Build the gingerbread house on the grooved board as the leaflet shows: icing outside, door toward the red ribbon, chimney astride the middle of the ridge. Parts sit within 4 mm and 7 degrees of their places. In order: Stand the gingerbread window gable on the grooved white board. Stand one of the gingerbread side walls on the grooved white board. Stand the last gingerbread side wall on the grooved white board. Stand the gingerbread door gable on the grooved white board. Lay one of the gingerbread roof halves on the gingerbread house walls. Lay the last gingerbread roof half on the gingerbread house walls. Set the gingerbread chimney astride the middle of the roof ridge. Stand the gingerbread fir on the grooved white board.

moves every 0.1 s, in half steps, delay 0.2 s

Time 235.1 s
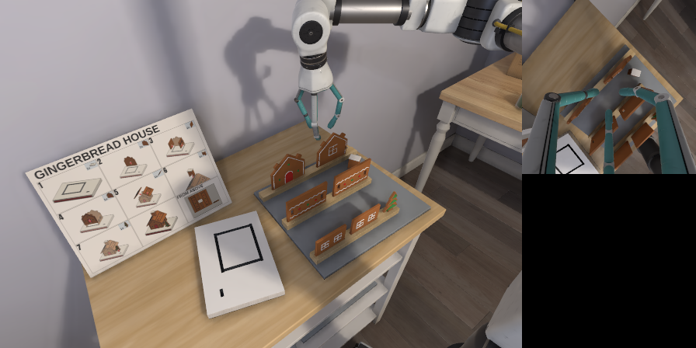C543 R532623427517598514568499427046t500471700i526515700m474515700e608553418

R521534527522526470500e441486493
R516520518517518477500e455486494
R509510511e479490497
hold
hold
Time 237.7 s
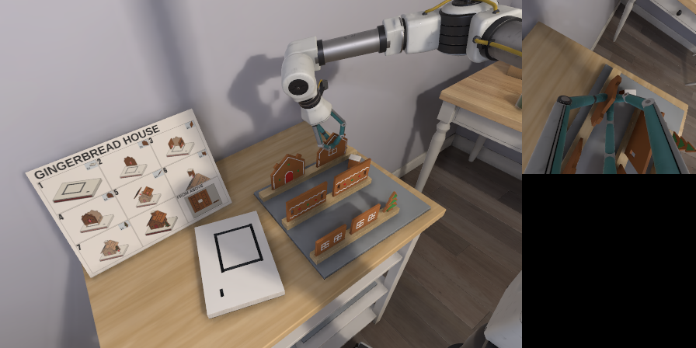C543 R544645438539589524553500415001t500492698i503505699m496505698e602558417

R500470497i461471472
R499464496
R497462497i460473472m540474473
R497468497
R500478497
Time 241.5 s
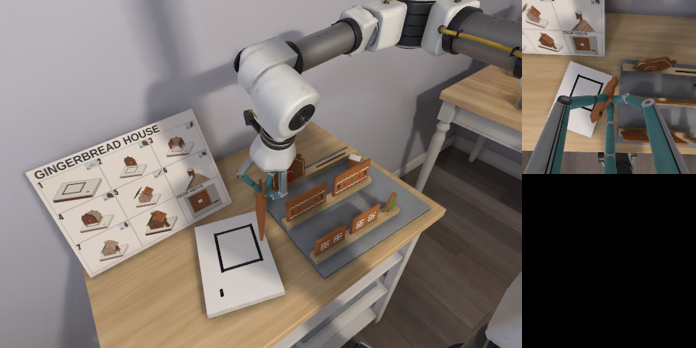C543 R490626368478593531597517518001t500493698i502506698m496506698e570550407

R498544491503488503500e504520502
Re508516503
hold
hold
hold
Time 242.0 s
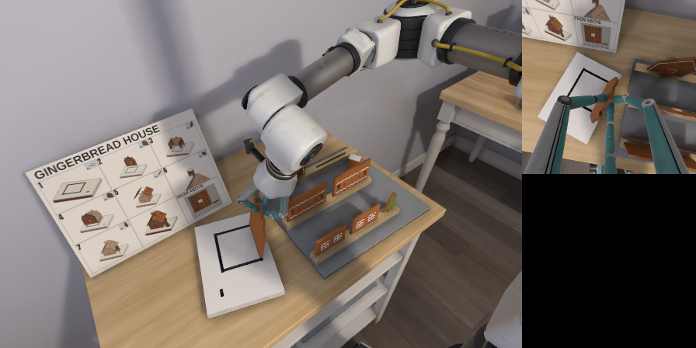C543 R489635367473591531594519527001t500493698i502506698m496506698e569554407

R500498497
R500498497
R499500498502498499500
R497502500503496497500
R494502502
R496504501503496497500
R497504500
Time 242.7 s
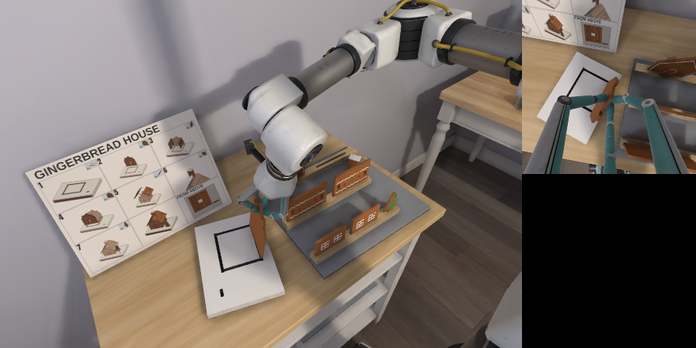C543 R489636367473591531594518529001t500493698i502506698m496506698e569554407

R499506498
R500506497500502500500
hold
R502502496500504500500
R502500496502504499500
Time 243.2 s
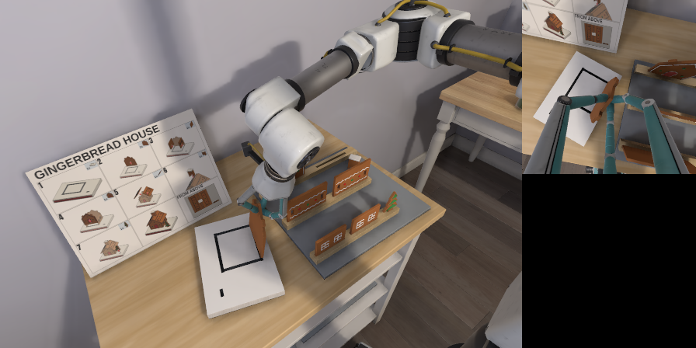C543 R488637367474591531594517529001t500493698i502506698m496506698e569555406

R502498496503506497500
R493498495503504492500
R483498493505502485500t500535483i460472471
R474500491506498479500
R468502491506496473500
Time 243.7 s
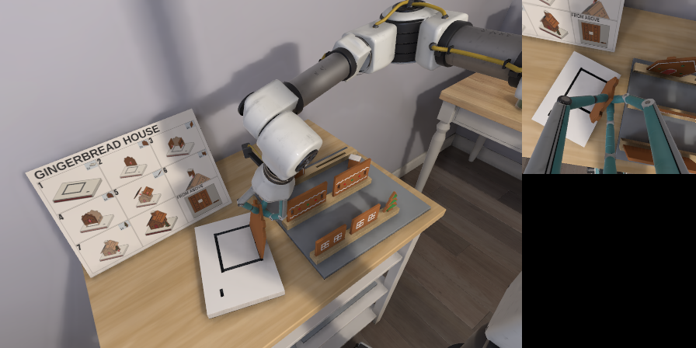C543 R488637367477591533595514527001t500493698i502506698m496506698e565554405

R471502491506496476500
hold
hold
hold
hold
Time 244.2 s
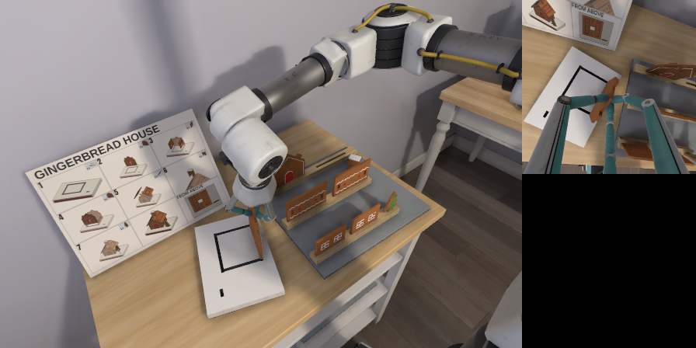C543 R484638366489593536596500529001t500493698i502506698m496506698e556554399

hold
R497502497503498500500
R496506493506498498500
R497512487510498499500
R500514482511498501500
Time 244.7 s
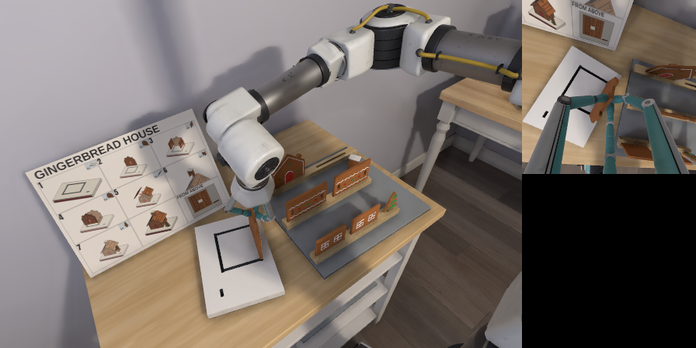C543 R484638367489592537596499530001t500493698i502506698m496506698e556554398

R503514479513500502500
R506512482514500504500
R504508486
hold
hold
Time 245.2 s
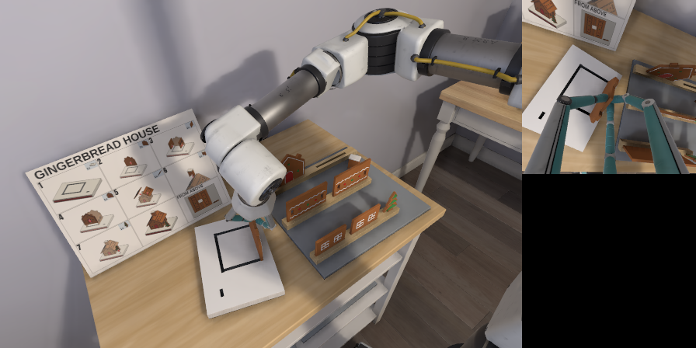C543 R484641364488589544595498530001t500493698i502506698m496506698e551555395

hold
R500500497t500527488i469478480m531479481
R500502497t500509497i489492495m511493495
Rt500499500i501500500m499500500
Rt500499500i501500500m499500500
Rt500499500i501500500m499500500
Rt500499500i501500500m499500500
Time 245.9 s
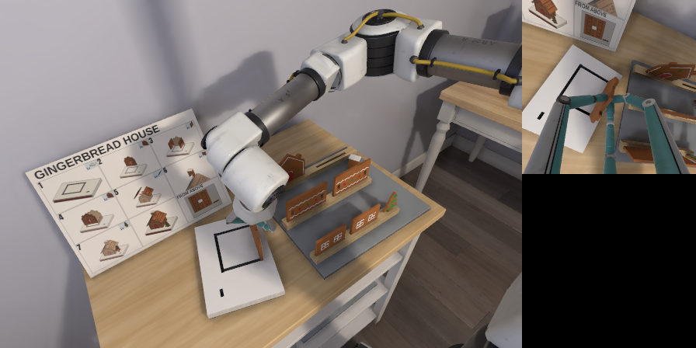C543 R484641364488589545595498530006t500490698i504507699m494507699e551555395

Rt500495500i506502500m495502500
Rt500490500i510503500m492503500
Rt500492501i510502501m493502501
Rt500497501i506501500m495501501
Rt500501501
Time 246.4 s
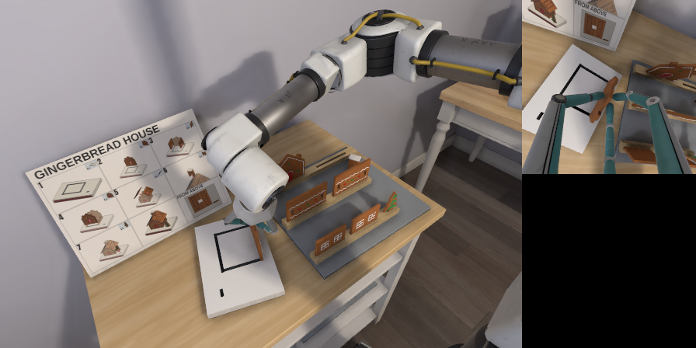C543 R484642364488589545595498530023t500480699i514510699m486510699e551555395

Ri501500500
Rm499500500
hold
R500488494498504504500t500494500i505502500m495502500
R505468490494510511500t500489500i509505500m491505500
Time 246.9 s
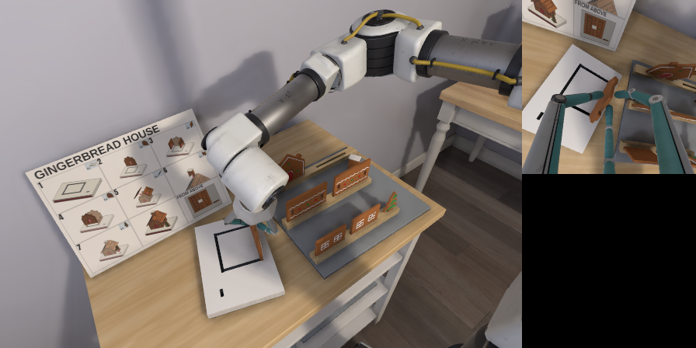C543 R484642364488589545595498530025t500481700i516510700m484510700e551555395

R512450487489518518500
R519442486483524523500
R527444485478530527500
R532450485477534528500
R539458484475536527500
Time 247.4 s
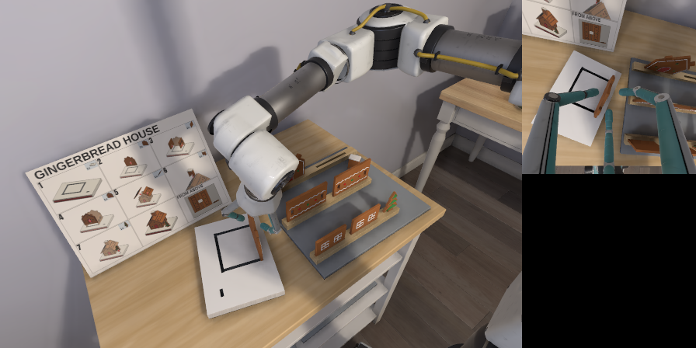C543 R486634362483590539598511518046t500470700i525515700m475515700e557553399

R547466483476538524500
R554474483476538518500
R562484483476540513500
R565492483478542508500
R568498484479546503500e541518520
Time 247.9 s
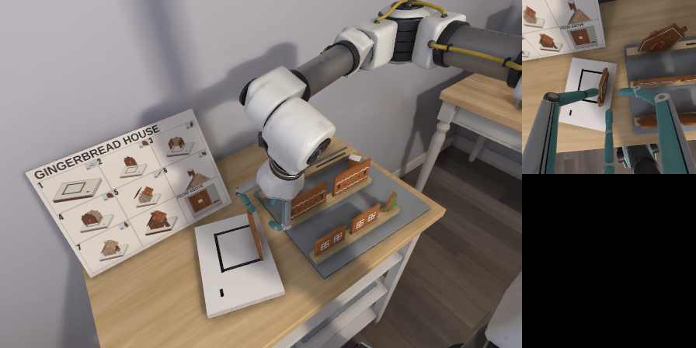C543 R497628358477593528595527487046t500470700i525515700m475515700e568555406

R568506484482546497500
R565514483485548492500
R562520486488546486500
R556524486491546481500e497518497
R552528487496544477500e488502495
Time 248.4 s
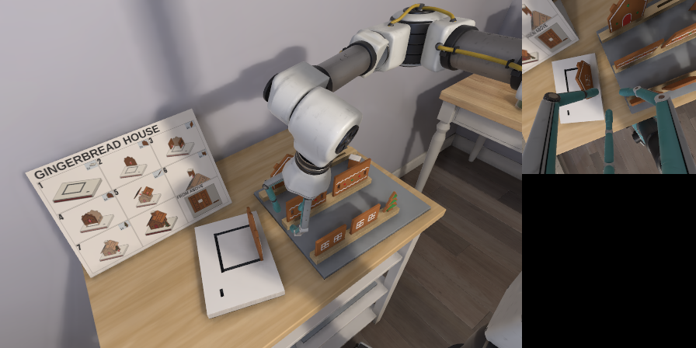C543 R509629356486596523588523458046t500470700i525515700m475515700e573559408

R546530486499544474500e477486491
R540532489502542472500e466474485
R533532490504542470500e460472482
R529532494506540471500e456472477
R522532494508540469500e454478474
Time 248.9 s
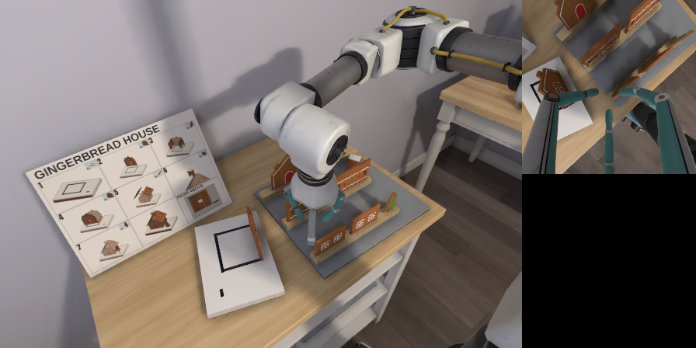C543 R521636353512597523572507431046t500470700i525515700m475515700e568557406

R519532497512538468500e450478470
R514532498512536468500e444486463
R510526499512530474500
hold
hold
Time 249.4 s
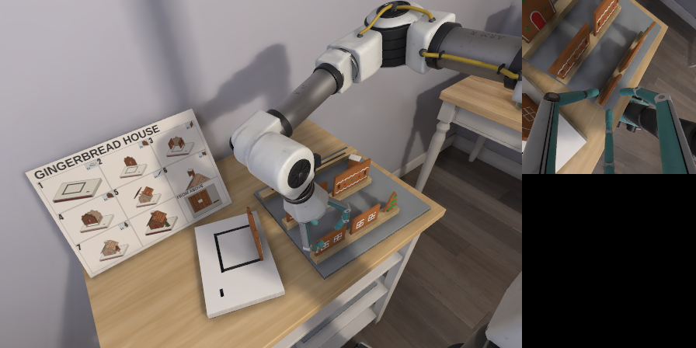C543 R525642353537590524554500416046t500470700i525515700m475515700e557553400

R502500499
R500500497502500499500
R500500497
hold
hold
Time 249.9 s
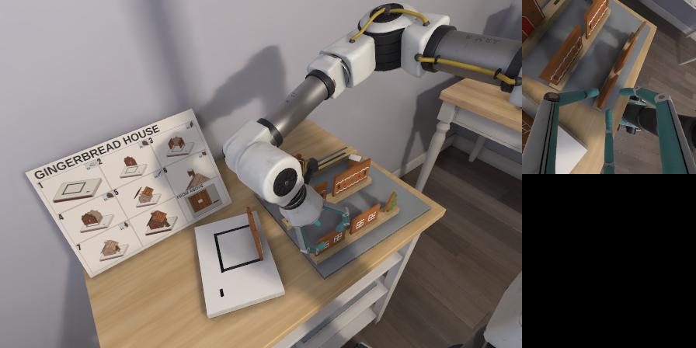C543 R526643354539589524552500415046t500470700i525515700m475515700e556554398

hold
hold
R500500497
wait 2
R502498499 B500501500
R503498500 B500502500
R507498502 B500504500
R510498505 B500506500
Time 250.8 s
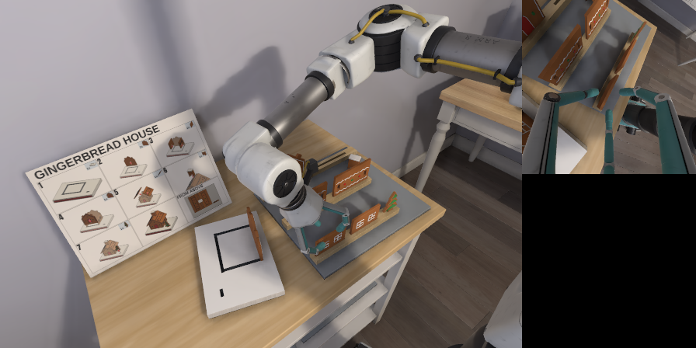C543 R526643354539589524552500415046t500470700i525515700m475515700e556554398

R512498508 B500508500
R515498511 B500509500
R519498516 B500511500
R521498519 B500512500
R524498522 B500514500
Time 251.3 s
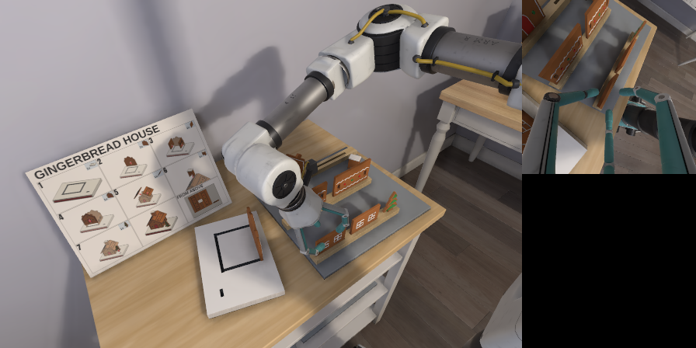C543 R525643353539589524552500415046t500470700i525515700m475515700e555554397

R527498522 B500515500
R529498525 B500516500
R529498525 B500516500
R532498528 B500517500
R532498528 B500517500
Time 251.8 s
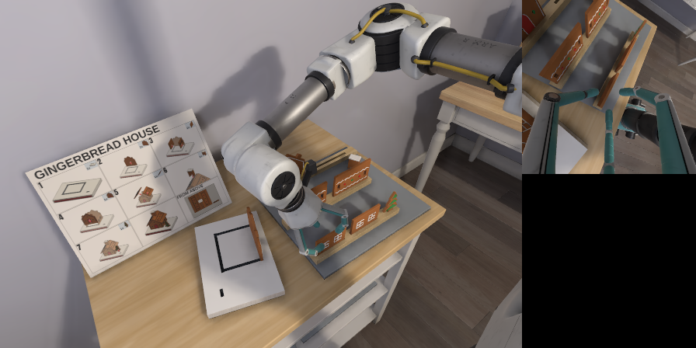C543 R525643353539589524552500415046t500470700i525515700m475515700e556553396

R532498528 B500517500
R532498528 B500516500
R532498528 B500516500
R531498526 B500516500
R529498525 B500515500
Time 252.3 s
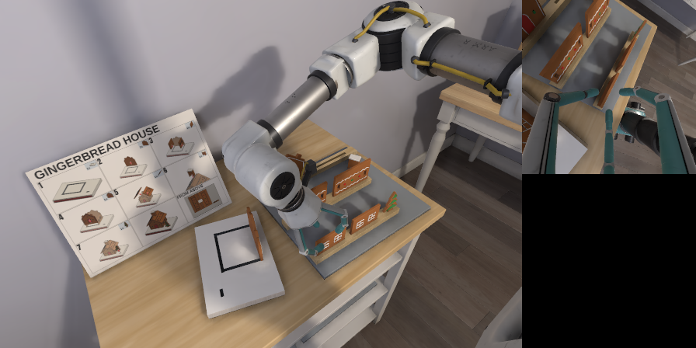C543 R525643353539589524552500415046t500470700i525515700m475515700e557552394

R526498520 B500514500
R524498519 B500512500
R523498517 B500510500
R519498516 B500509500
R516498512 B500507500
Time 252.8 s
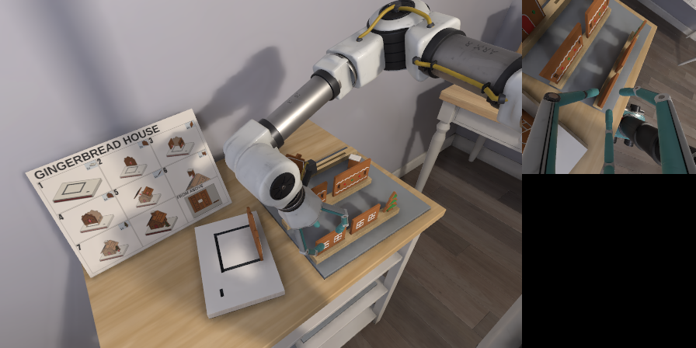C543 R525643353539589524552500415046t500470700i525515700m475515700e559551393

R511498509 B500505500
B500503500
R504498502
hold
hold
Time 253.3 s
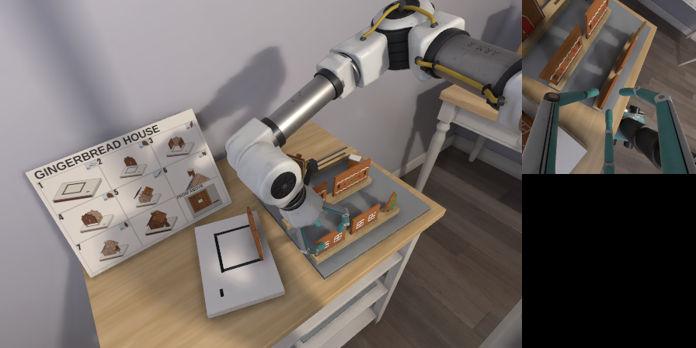C543 R526643354539589524552500415046t500470700i525515700m475515700e561551392

R504506499t500506500i496497500m504497500
R507514502
R514526504t500506500i496497500m505497500
R517532507t500506500i496498500m505498500
R519536507t500506500i496498500m505498500
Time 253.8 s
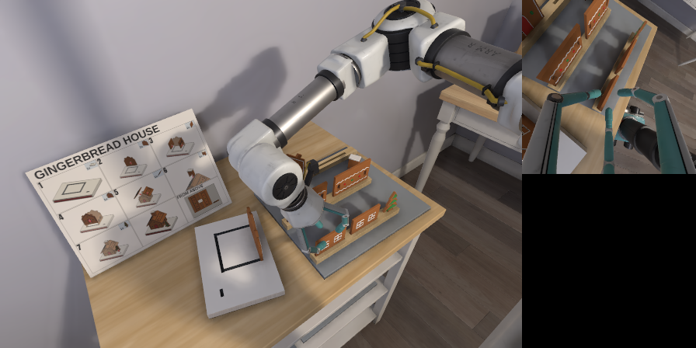C543 R527645354539589524552500415035t500477700i521512700m479512700e561552392

R517532507t500506500i496498500m505497500
R512526505t500506500i496498500m504497500
R508520503t500506500i496498500m504497500
R506512500t500506500i496498500m504497500
Rt500506500i496497500m505498500
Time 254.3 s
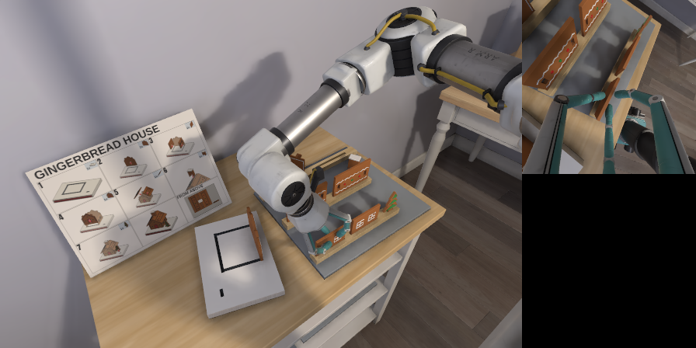C543 R530652356539589524552500415016t500488700i514508699m487507700e564555393

Rt500501500i496497500m501500500
Ri496497500
Ri495497499
Ri495497500
Rt500502499i498499499m501499499
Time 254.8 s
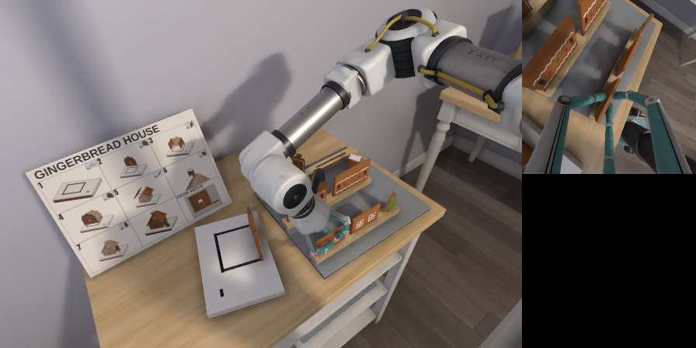C543 R530652356539589524552500415011t500489700i510506700m489507700e564555393

Rt500516494i483489492m518489492
R500494497t500529487i467480481m534480482
R500488497t500538480i458473472m541474474
R500476497i462474474m536475477
R500466497i462473474
R500462497t500535483i463472474m535473476
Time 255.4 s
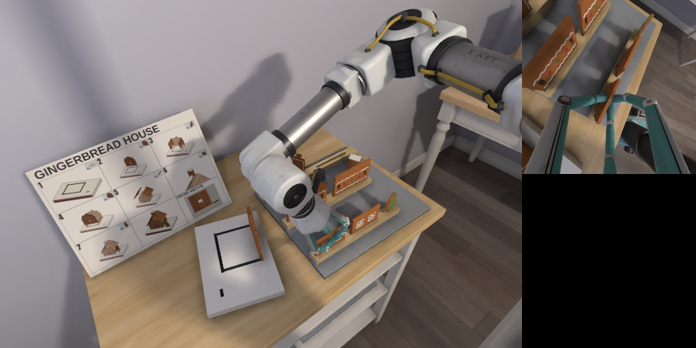C543 R530652356539589524552500415001t500492698i504506698m496506697e564555393

R500464497i463471474
R497474497
hold
Ri464471474m534472477
hold
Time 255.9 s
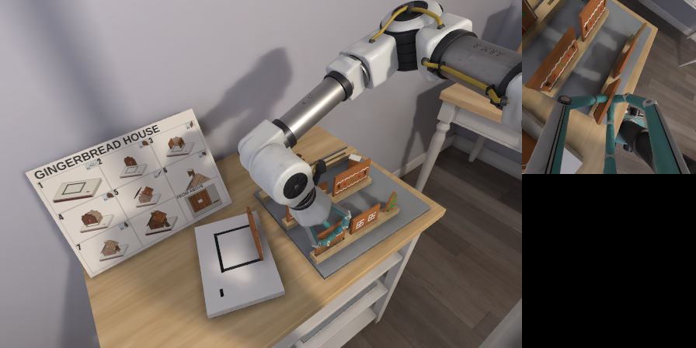C543 R530645356539589524552500415001t500492698i503506698m496506697e565552394

R500498497
hold
R496486495500500506500i464470474
R486468493500502516500
R470446489501502528500i465470474m533471477
R452432484500504540500
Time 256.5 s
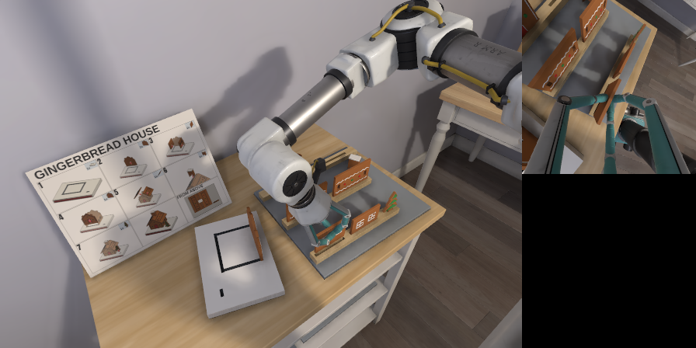C543 R529644356537590524552501415001t500492698i504505698m496505697e566551394

R429424479501506547500
R414424477501508550500e523454502
R400426473501508547500
R387428471500510540500t500536482i466469474m532471477
R376434467499512530500
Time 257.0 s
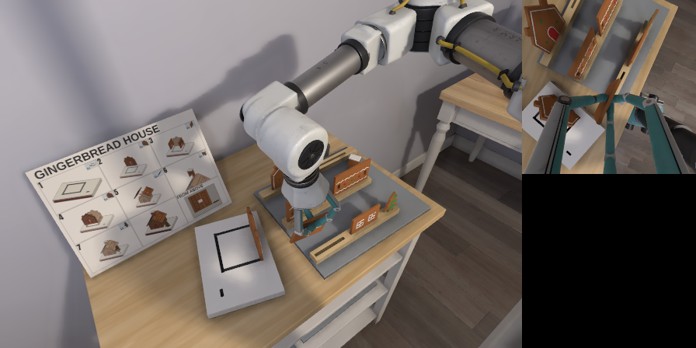C543 R512630352507597523545518413001t500492698i504505698m496505697e570542394

R365442466502514517500
R358458464503514503500i466469475m531471478
R352476464504516486500
R359502466506518473500
R376536470505518464500
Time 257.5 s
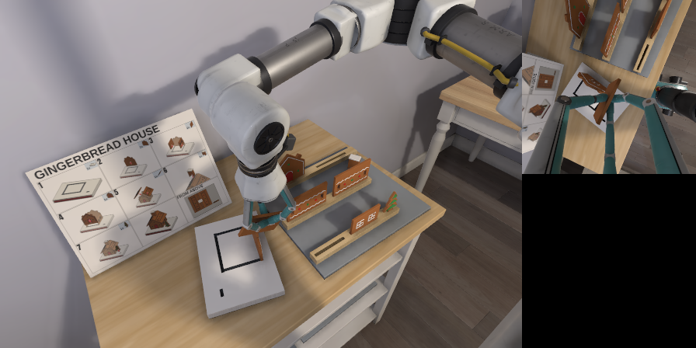C543 R488621347502597524536522409001t500492698i504505698m496505697e551538387

R408566476509518458500i467469476m530471479
R442586485509516455500
R472596492509516455500e401562411
R490598498509514458500e418554415
R501590502508512464500i468469476m529471479e433550423
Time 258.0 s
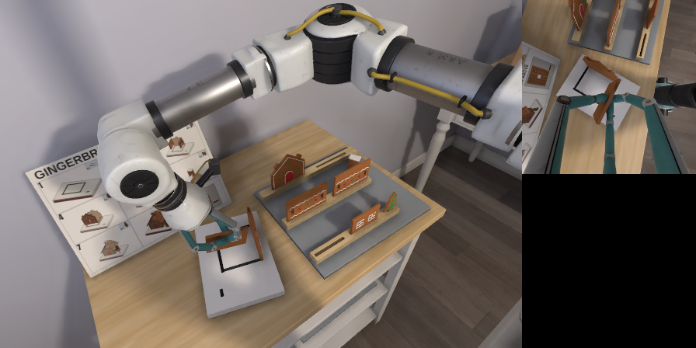C543 R472632343533591526530516406001t500491698i503505698m496504697e523547368

R506576500508508472500e452550438
R506554500506504482500
R506532500
Ri469468476m528471480
hold
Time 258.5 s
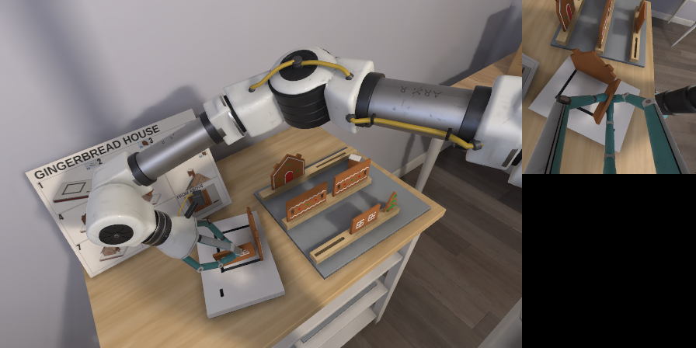C543 R473646344551581527527514405001t500491698i503504698m496504697e514556357

R500498497
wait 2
Ri470468476m527471480
R502500496501500502500
R503506495503500503500
R505510493t500538481i471468477m526471481
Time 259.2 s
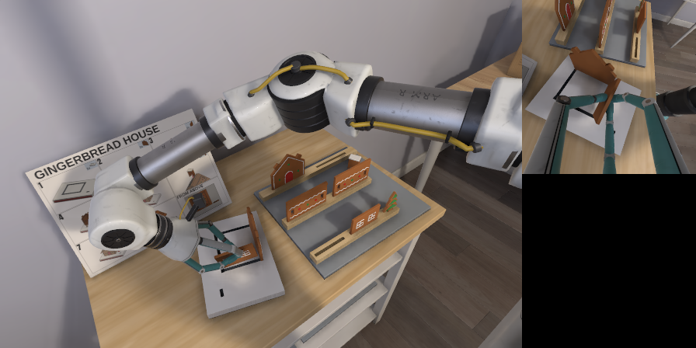C543 R474647344551582528528515405001t500491698i504504698m496504697e514556357

R503512495
R503510495
R502506496
R502504496502498499500i471467477m525471481
R503502495502496499500
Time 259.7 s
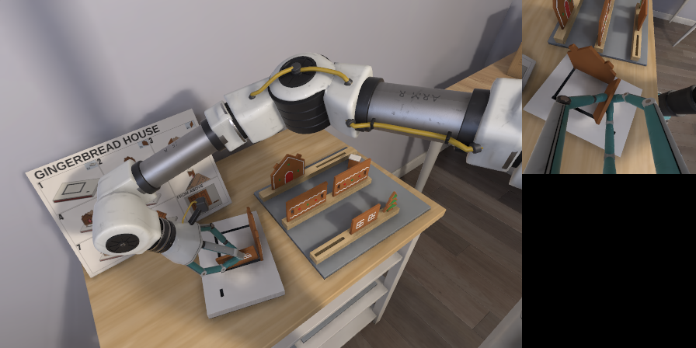C543 R474649344550582528527516405001t500491698i504504698m496504697e514557357

R503500495500494500500
R503500495497494500500i472467477m524471482
R500498500493496498500
R498500507485500495500
R495500512478504493500
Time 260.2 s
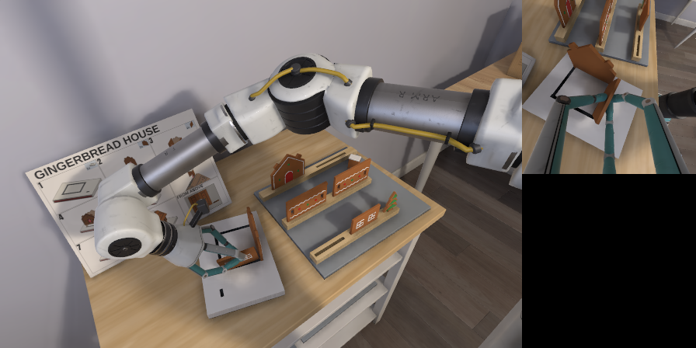C543 R474650343550582529531515406001t500490698i503504698m496503697e514557357

R494502518475506493500i473467478m523471482
R496502517478504493500
R498502510486502496500
hold
hold
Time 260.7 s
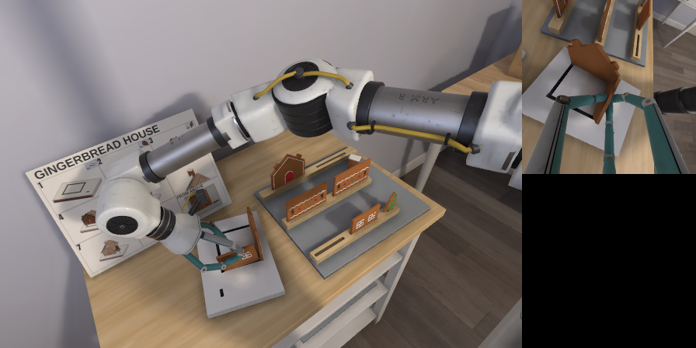C543 R474650346554583516529500404001t500490698i503503698m495503697e515561359

R500498497
hold
Ri474467478m522470482
R502500499497502503500
R504504502495502507500
R508508503494502511500
R511510504495502512500
R513510502495502512500
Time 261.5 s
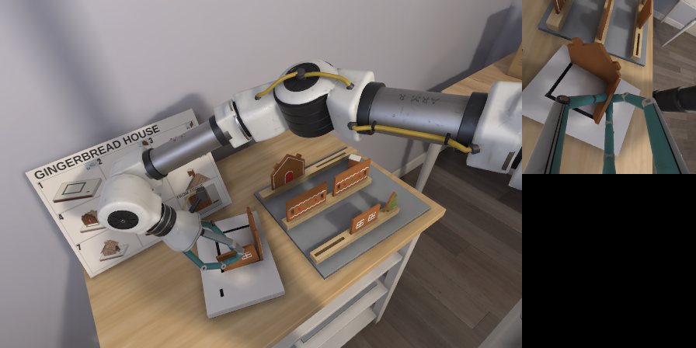C543 R474651346553584514528498404001t500490698i503503698m495503697e517561361

R511508501495502512500
R507506499498500510500
hold
hold
R500498497500500500500
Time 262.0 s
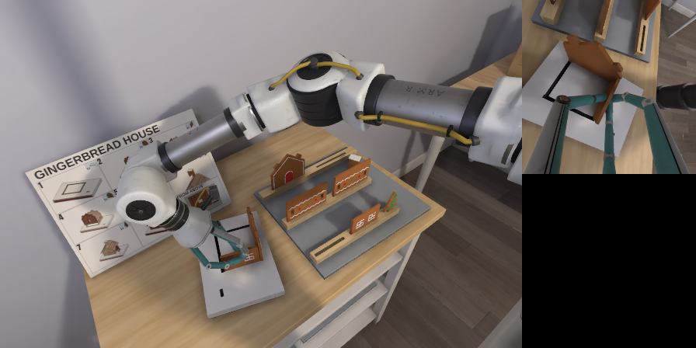C543 R476654347546588511528497404001t500490698i504503698m495503697e522560367

hold
hold
R500500497t500521492i485486491m513487493
Rt500501500i500500501m501500500
Rt500499500i501500500m499500500
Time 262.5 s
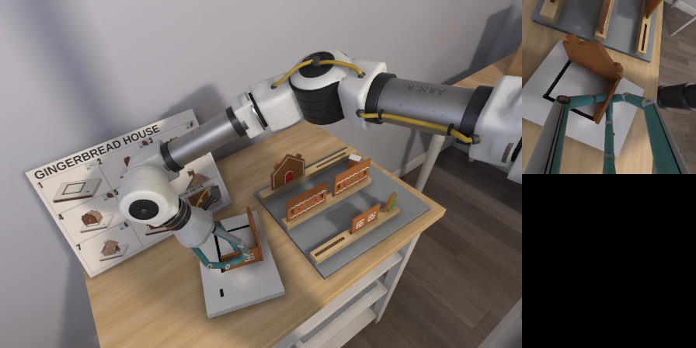C543 R476654347545588511528497404001t500490698i504504698m495503697e522560367

R500500497t500498500i501500500m499500500
Rt500499499i501500499m498500499
Rt500498500i502500500m497500500
Rt500494500i509504500m492503501
Rt500493501i510504501m491504502
Rt500496501
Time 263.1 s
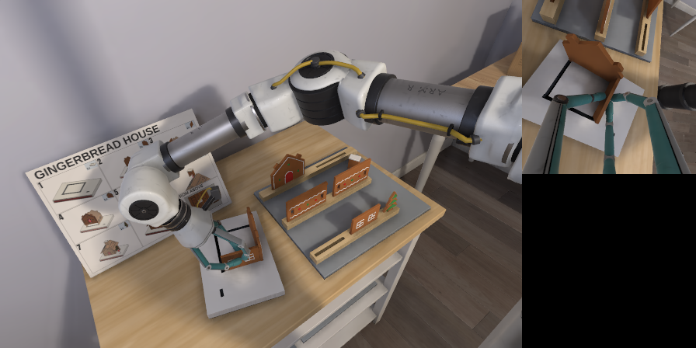C543 R476654347545588511528497404012t500484699i509506698m491506697e522561367

Rt500500501
R500484497t500495500i506504501m494504501
R499462498t500490500i510506501m490506501
R507432499501498504500
R524404503501496513500t500496500
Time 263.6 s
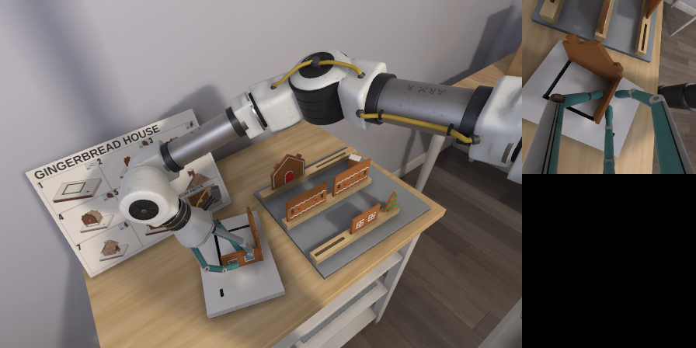C543 R475651347545588511528497404041t500472700i523513700m477513700e522560367

R546392508503494524500
R566396512505492536500
R584408514505488543500
R601418518507486544500
R618426520507484544500
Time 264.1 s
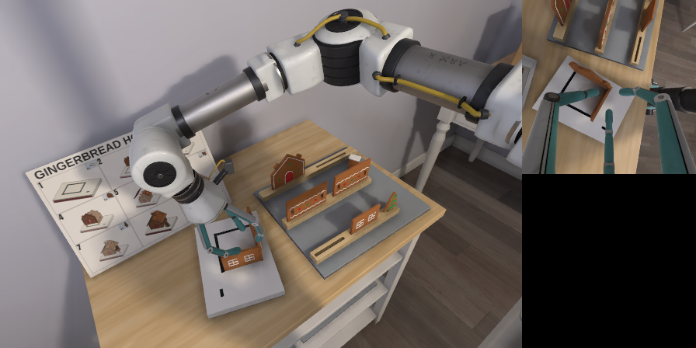C543 R483635349529595515532505405046t500471700i525515700m475515700e538545380

R632436523506484540500
R640446527506486534500
R645458530505486524500
R645472530505488515500e694490528
R645484533502488506500e686498510
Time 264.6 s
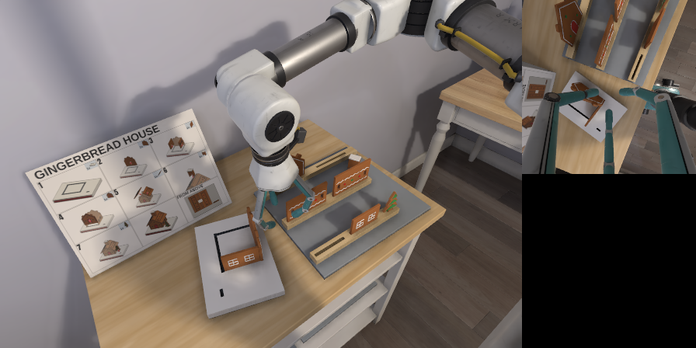C543 R509622356499598521539520410046t500471700i525515700m475515700e574536394

R641500534500488494500
R636516535498490483500
R626536536496490474500
R615558535495492464500
R597574532493492461500
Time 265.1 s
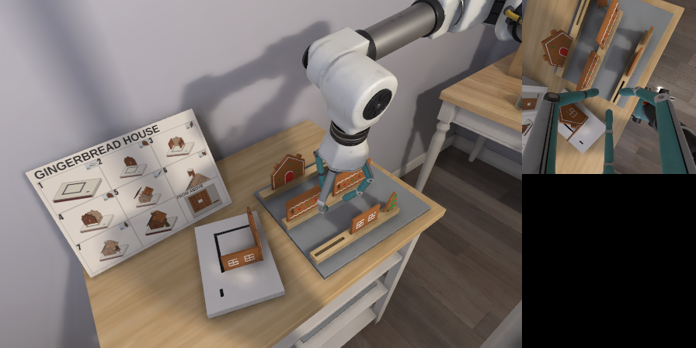C543 R534623363501598521546518413046t500471700i525515700m475515700e606538395

R573582526493494461500e510534502
R550580521494494466500
R533570514496496474500
R521552509
hold
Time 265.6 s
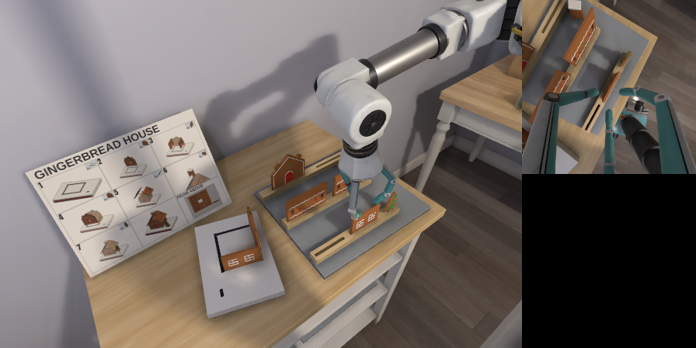C543 R550638369523596516552502415046t500471700i525515700m475515700e608544396

hold
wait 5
R497496497
hold
hold
R502506499t500505500i495497500m505497500
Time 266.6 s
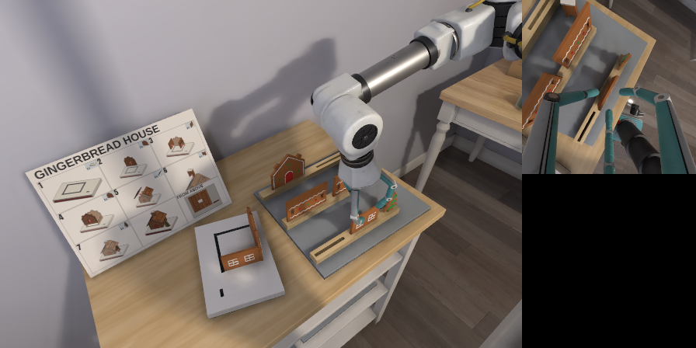C543 R552642369526595516553500415046t500471700i525515700m475515700e608546396

R504516502499500498500
R508530503t500505500i495497500m505497500
R508536503t500505500i495497500m505497500
R510540502499500498500t500505500i495497500m505497500
R510536502t500505500i495497500m505497500
R508528503t500505500i495497500m505497500
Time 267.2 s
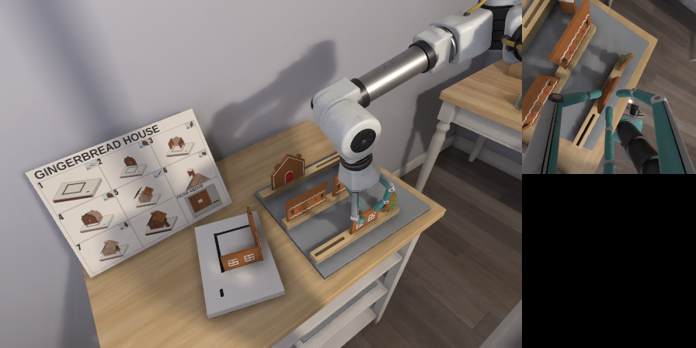C543 R553647370526595516553499415029t500479700i518511700m482510700e608549396

R507522502t500505500i495497500m505497500
Rt500505500i495497500m505497500
Rt500505500i495497500m505497500
R500500497t500505500i495497500m505497500
Rt500501500i495497500m505497500
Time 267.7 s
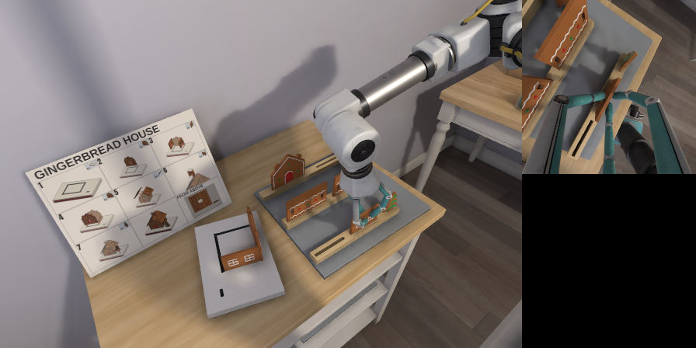C543 R554652371527595515553499415011t500487700i510506700m490506700e609551396

Ri500499499m506496499
Rt500508497i491494496m509494496
Rt500523491i475485487m524485487
Rt500536483i461476476m537477476
R500494497t500539480i458473471m542473470
